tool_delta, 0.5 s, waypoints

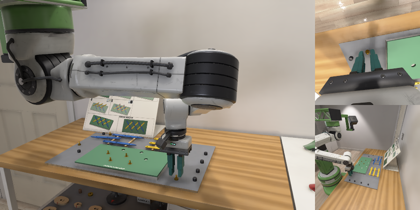R 46 421 743, 0 100 0, -93 0 37, 20. Base. Camera 461, -1 25 97, 100 4 0

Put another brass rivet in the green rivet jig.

R500500512 B500500500
